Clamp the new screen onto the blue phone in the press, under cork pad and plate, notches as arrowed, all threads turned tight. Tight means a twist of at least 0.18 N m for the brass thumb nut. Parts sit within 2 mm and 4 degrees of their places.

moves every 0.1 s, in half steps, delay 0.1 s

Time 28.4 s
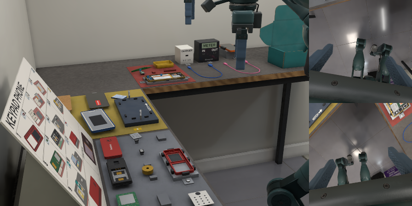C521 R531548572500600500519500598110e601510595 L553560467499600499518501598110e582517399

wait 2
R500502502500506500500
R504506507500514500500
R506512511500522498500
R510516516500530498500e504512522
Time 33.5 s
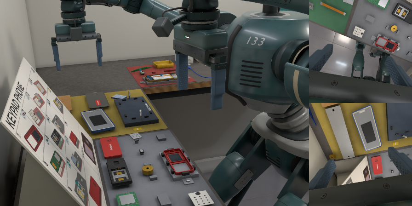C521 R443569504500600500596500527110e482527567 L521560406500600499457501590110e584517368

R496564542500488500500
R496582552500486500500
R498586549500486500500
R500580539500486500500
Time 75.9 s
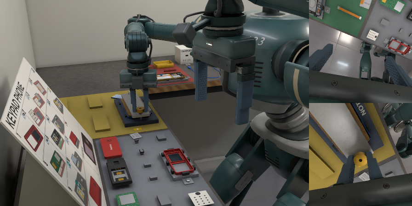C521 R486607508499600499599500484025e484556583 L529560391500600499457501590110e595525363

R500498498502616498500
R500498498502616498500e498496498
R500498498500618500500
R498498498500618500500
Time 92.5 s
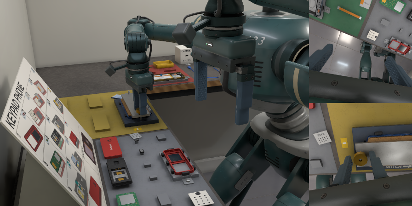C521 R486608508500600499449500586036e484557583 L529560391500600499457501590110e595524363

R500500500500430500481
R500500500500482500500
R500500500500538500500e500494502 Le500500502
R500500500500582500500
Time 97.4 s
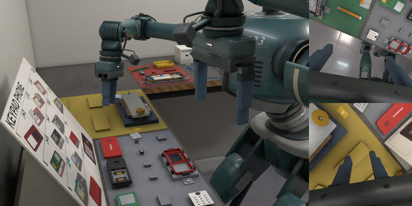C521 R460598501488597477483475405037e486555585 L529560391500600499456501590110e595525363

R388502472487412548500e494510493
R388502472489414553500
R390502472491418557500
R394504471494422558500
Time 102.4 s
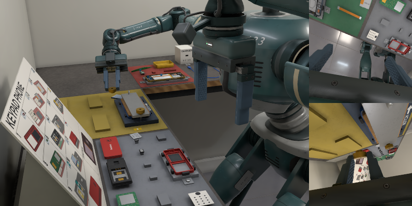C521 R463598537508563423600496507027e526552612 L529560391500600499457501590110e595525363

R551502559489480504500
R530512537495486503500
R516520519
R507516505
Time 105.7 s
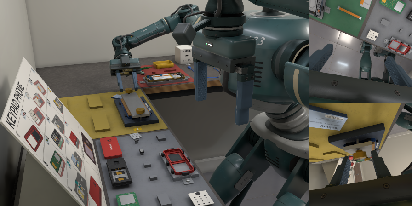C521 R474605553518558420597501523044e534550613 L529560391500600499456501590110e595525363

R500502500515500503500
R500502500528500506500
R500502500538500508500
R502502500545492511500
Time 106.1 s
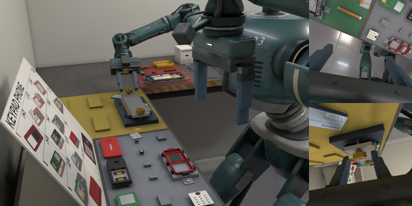C521 R474605553516566427597501523044e535549613 L529560391500600499456501590110e595525363

R502502502548474515500
R502502502551454518500
R500504502550438522500
R498504502546426527500
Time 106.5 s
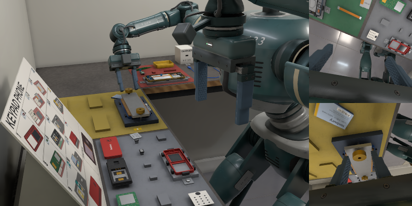C521 R474606554518588456592501539044e531548612 L529560391500600499456501590110e595525363

R499502504539414533500
R499502504530408535500
R498502502519404533500
R498504500511402524500e502502502
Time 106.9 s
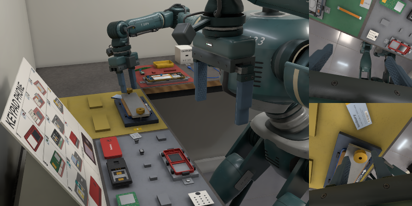C521 R474606554510599493555500584044e523550610 L529560391500600499457501590110e595525363

R500504500502406512500
R500502500499408504500
R500502500498416500500
R500502500500426500500
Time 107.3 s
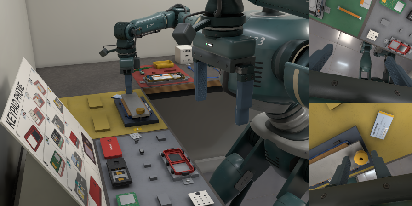C521 R474607554500600501497499600044e523550611 L529560391500600499456501590110e595525363

R500502500500438500500
R500500500500454500500e500508502
R500500502500476498500
hold
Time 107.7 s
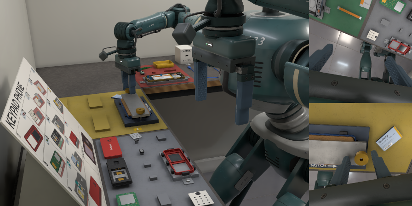C521 R474607554500600501447499584044e523550611 L529560391500600499456501590110e595525363

R500500500500500500500
hold
R500500500
R498502500
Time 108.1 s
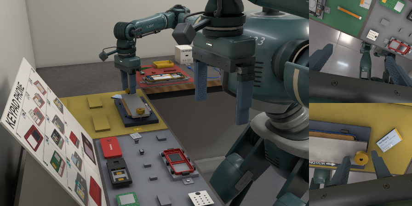C521 R474607554500600501444500583044e523551611 L529560391500600499457501590110e595525363

R498504500500500502473
R498502500
hold
hold
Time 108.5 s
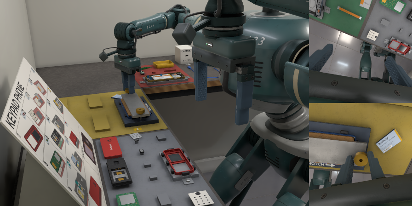C521 R473607555499600501444499583026e523551611 L529560391500600499456501590110e595525363

hold
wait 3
R500500500498518500500
R500500500500542500500
R500500500500574500500
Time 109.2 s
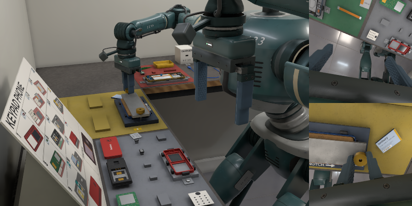C521 R473607555499600501447499585025e524550611 L529560391500600499456501590110e595525363

R500500500500600500500
R500500500500612500500
R500500500500618500500
R500500500500618500500
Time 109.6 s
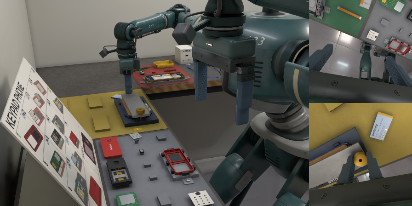C521 R473607555499600501508499600025e524550611 L529560391500600499457501590110e595525363

R500500500500616500500e498504498
R500500500500616500500
R500500500500616500500
R500500500500618500500
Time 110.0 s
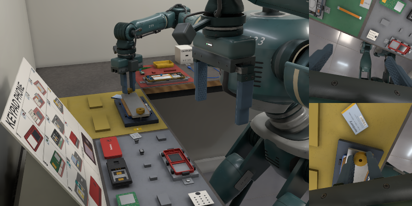C521 R473607555500600500580500561025e524550611 L529560391500600499457501590110e595525363

R500500500500618500500
R500500500500616500500
R500500500502616500500e496506499
R500500500502616500500
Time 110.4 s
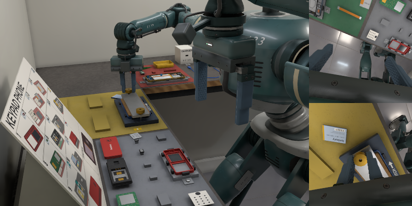C521 R473607555499600500598501482025e524549611 L529560391500600499457501590110e595525363

R500500500500616500500
R500500500500618500500
R500500500500618500500
R500500500500618500500
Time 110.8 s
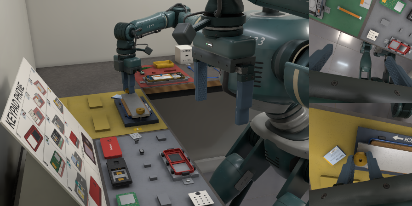C521 R473607555500600500553501415025e524549611 L529560391500600499456501590110e595525363

R500498500502616500500e496506499
R500498500502616500500
R500498500500618500500
R500498500500618500500
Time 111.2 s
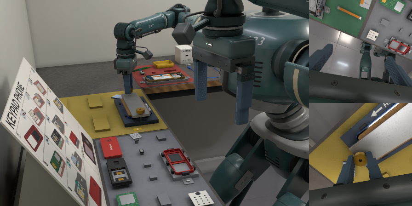C521 R473607555500600500472500404025e524550611 L528560391500600499457501590110e595525363

R500498500502616500500
R500498500502618500500
R500498500502618500500
R500498500500618500500e498508498
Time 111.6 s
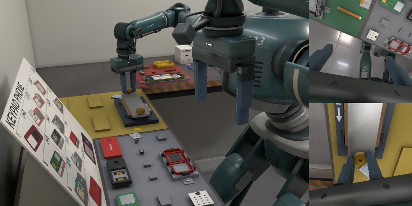C521 R473608555500600500410500456025e524549611 L529560391500600499457501590110e595525363

R500498500500612500500
R500498500500588500500
R500498500500560500500
R500498500500532500500
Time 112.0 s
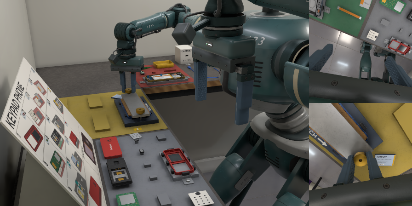C521 R473608555499600500405499530025e524549611 L529560391500600499456501590110e595525363

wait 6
R500496500
hold
hold
R500496500500472500511
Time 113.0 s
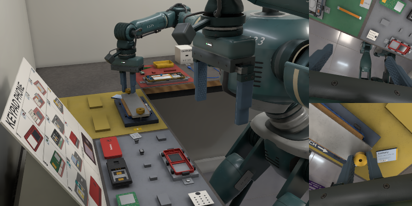C521 R473608555499600500410499543025e524549611 L528560391500600499456501590110e595525363

R500496500500442500500
R502500500500414500500
R500502500500396500500
R500500500500384500500
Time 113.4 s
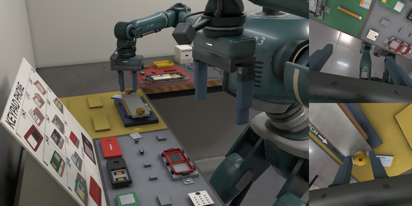C521 R473607555499600500400499509036e524549611 L529560391500600499457501590110e595525363

R500500500502384500500
R500500500500382500500
R500500500500382500500e498504498
R500500500500384500500
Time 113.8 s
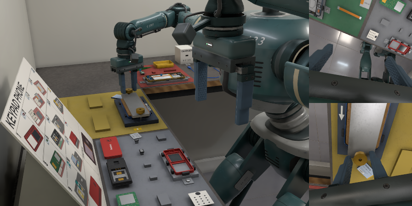C521 R473607554500600500426500433036e524549611 L529560391500600499457501590110e595525363

R502500500500382500500
R500500500500384500500
R500500500500384500500
R500500500500384500500e500510502
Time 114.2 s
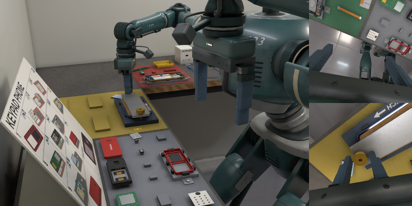C521 R474607555500600501501501400036e524549611 L529560391500600499456501590110e595525363

R500500500500382500500
R500500500500384500500
R500500500500384498500
R500500500500382498500
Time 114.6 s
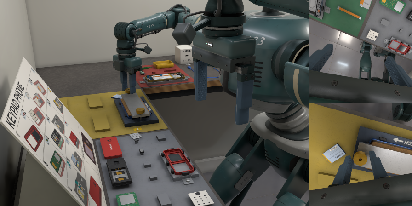C521 R473607555499600501574501433036e523550611 L529560391500600499457501590110e595525363

R500500500500384500500
R500500500498384500500
R500500500498384500500
R500500500500384500500
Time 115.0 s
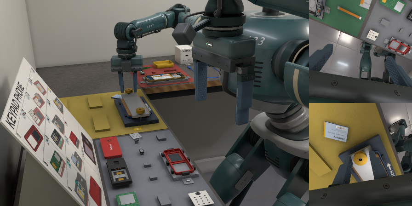C521 R473607554499600501600500510036e524550611 L529560391500600499457501590110e595525363

R500500500500384500500
R500500500500382500500e500508502
R500500500500382500500
R500500500500382500500
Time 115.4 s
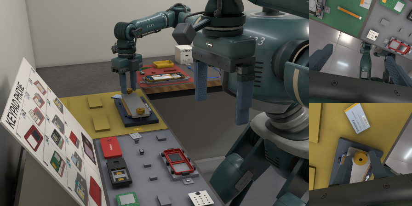C521 R474607555499600500560500580036e524550611 L529560391500600499457501590110e595525363

R500500500500386500500
R500500500500402500500
R500500500500430500481
R500500500500484500500
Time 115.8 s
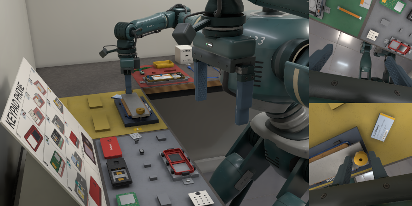C521 R473607554499600500485500599036e524550611 L529560391500600499457501590110e595525363

R500500500500540500500
R500500500500582500500
R500500500500604500500
R500500500500614500500e498506498
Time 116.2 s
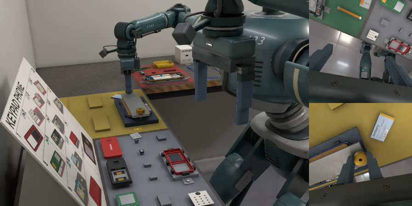C521 R473607555499600500502500600025e524549611 L529560391500600499456501590110e595525363

R500500500500618500500
R500500500500618500500
R500500500500616500500
R500500500500616500500
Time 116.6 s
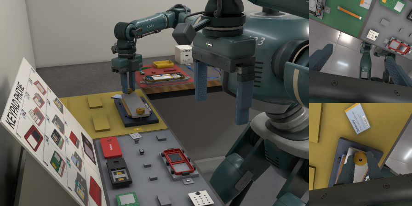C521 R473607555499600500575500567025e524550611 L529560391500600499456501590110e595525363

R500500500500618500500
R500500500500618500500
R500500500500618500500e498504498
R500500500500616500500
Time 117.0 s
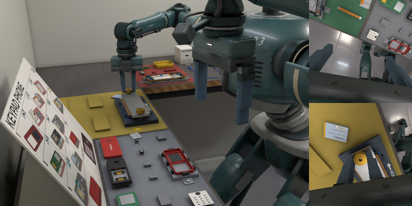C521 R473607555499600500599501489025e524549611 L529560391500600499457501590110e595525363

R500500500500618500500
R500500500500616500500
R500500500500618500500
R500500500500616500500e500506502
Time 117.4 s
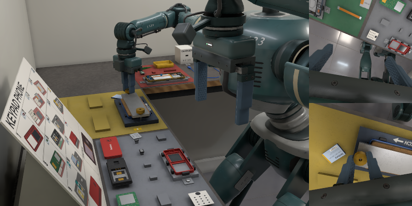C521 R473607555499600500559501419025e524549611 L529560391500600499456501590110e595525363

R500500500500618500500
R500500500500618500500
R500500500500618498500
R500500500500616498500
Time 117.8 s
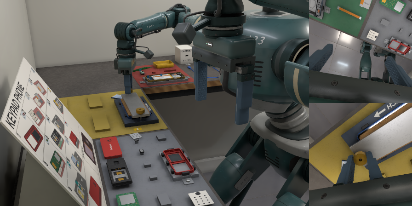C521 R473607555499600500479500402025e524550611 L529560391500600499457501590110e595525363

R500500500500616500500
R500500500502618500500
R500500500502618500500
R500500500500616500500e500504500
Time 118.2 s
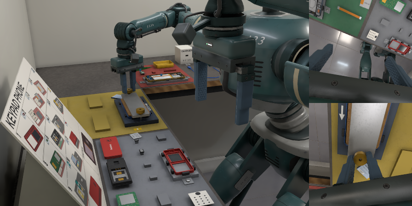C521 R473607555500600500414500449025e524549611 L529560391500600499457501590110e595525363

R500500500500612500500
R500500500500598500500
R500500500500576500500
R500500500500544500500
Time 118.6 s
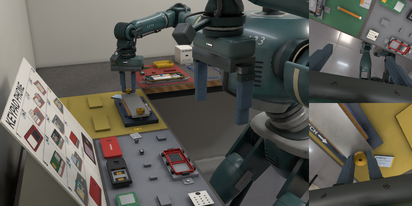C521 R473607555499600500403499524025e524549611 L529560391500600499456501590110e595525363

hold
R500500500500504500500
hold
hold
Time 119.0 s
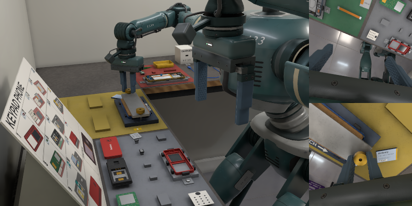C521 R473607555499600500410499543025e524549611 L529560391500600499456501590110e595525363

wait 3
R500502500
hold
hold
R500502500500472500511
R500502500500442500500
R500502500500412500500
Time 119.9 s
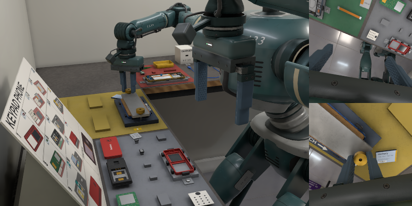C521 R473608555499600500405499532030e524549611 L529560391500600499457501590110e595525363

R500500500500394500500
R500500500500386500500e500508502
R500500500500384500500
R500500500500382500500
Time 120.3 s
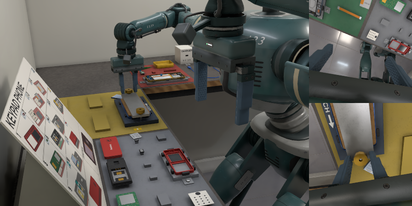C521 R473608555500600500409500459036e524549611 L529560391500600499457501590110e595525363

R500500500500384500500
R500500498500384500500
R500500500500384500500
R500500500500384500500
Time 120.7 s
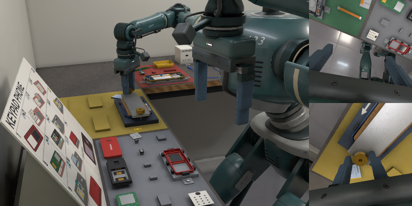C521 R473608554500600501469501405036e523549611 L529560391500600499456501590110e595525363

R500500500500382500500
R500500500500382500500e500504500
R500500500498384500500
R500500500498382498500
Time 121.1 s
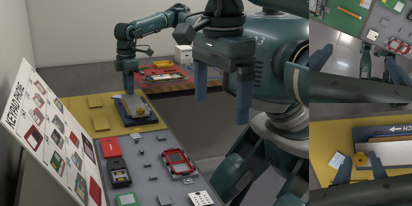C521 R473608555499600501550501414036e523549611 L529560391500600499456501590110e595525363

R500498500500384500500
R500500500500384500500
R500500500500384500500e500508502
R500500500500384500500
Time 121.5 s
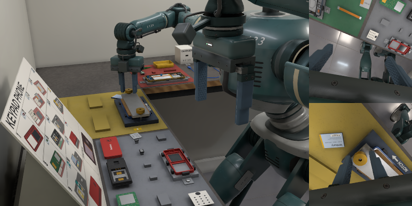C521 R474608555500600501598501479036e524549611 L529560391500600499457501590110e595525363

R498500500500384500500
R500500500500382500500
R500500500500382500500
R500500500500384500500
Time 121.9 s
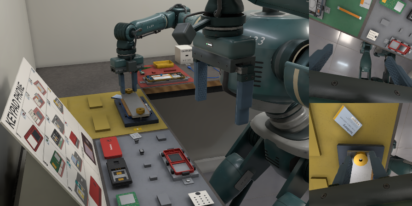C521 R473608555499600501581500558036e524550611 L529560391500600499457501590110e595525363

R500500500500382500500
R500500500500384498500
R500500500500388498500e498506500
R500500500500402500500
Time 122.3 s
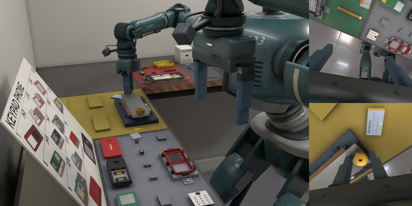C521 R473608555500600501512500599036e524549611 L529560391500600499457501590110e595525363

R500500500500428500481
R500500500500484500500
R500500500500538500500
R500500500500582500500
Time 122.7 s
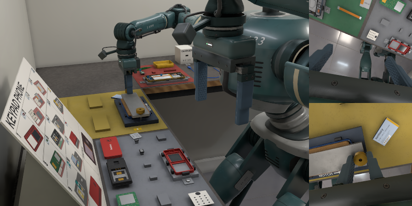C521 R473608555500600501474499597026e524550611 L529560391500600499456501590110e595525363

R500500500500606500500
R500500500500616500500
R500500500500616500500e500504500
R500500500502616500500
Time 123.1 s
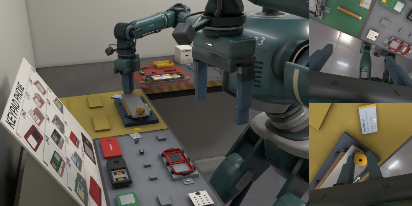C521 R473608555500600500551500586025e524549611 L529560391500600499456501590110e595525363

R500500500502616500500
R500500500502618500500
R500500500502618500500
R500500500500618500500
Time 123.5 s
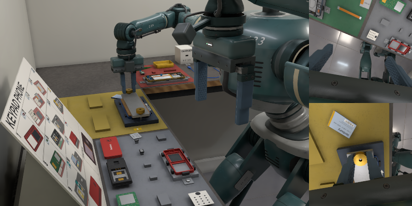C521 R473608555500600500598500520025e524550611 L529560391500600499457501590110e595525363

R500500500500616500500e498506498
R500500500500618500500
R500500500500616500500
R500500500502616500500
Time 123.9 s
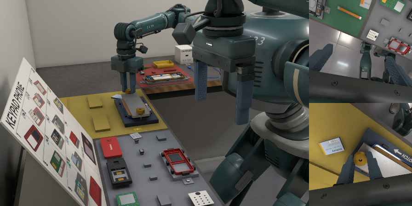C521 R473608555500600500581500441025e524550611 L529560391500600499457501590110e595525363

R500500500502616500500
R500500500500616500500
R500500500500618500500
R500500500500616500500e500504500
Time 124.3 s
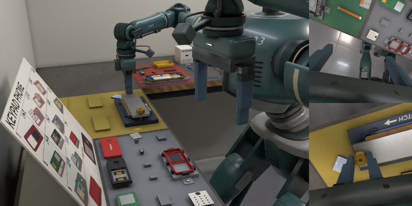C521 R473608555500600500511500401025e524549611 L529560391500600499457501590110e595525363

R500500500502616500500
R500500500502616500500
R500500500502616500500
R500500500502618500500
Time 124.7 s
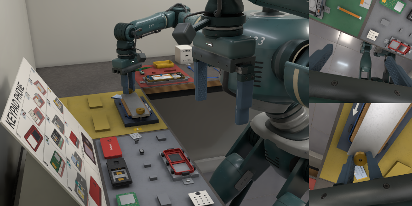C521 R473608555500600500442500418025e524549611 L529560391500600499457501590110e595525363

R500500500502618500500
R500500500502618500500
R500500500500614500500e498508498
R500500500500598500500
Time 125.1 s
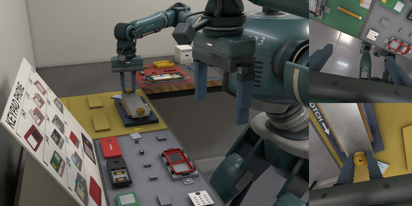C521 R473608555499600500400499499025e524549611 L529560391500600499456501590110e595525363

R500500500500576500500
R500500500500544500500
hold
hold
